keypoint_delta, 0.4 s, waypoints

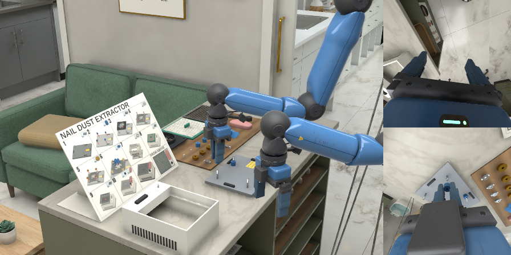R 75 763 1476, 0 100 0, -45 0 89, 16. L 199 711 1108, 0 100 0, 45 0 -89, 94. Base. Camera 864, -1 40 91, 100 2 0

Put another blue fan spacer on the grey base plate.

R500531500495500508503500492 L500500500 B500500500
